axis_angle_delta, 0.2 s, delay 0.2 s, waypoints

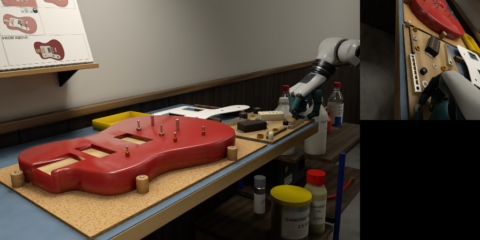R 389 -248 6, 0 0 -100, 100 0 0, 4, tips 18 32 107, 18 59 108, 6 43 68, -10 40 60, -21 40 55. Base. Camera 1028 553 258, -30 -92 -24, -95 32 -4

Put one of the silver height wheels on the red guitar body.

position: 0.0 0.0 0.8; rotation: 0.04 0.13 -0.99 0.3; gripper: 0.0; thumb: 0.0 0.6 -0.3; index: 0.1 -0.6 -0.3; middle: 0.0 0.0 -0.4; ring: 0.0 0.0 -0.1; little: 0.0 0.1 -0.3
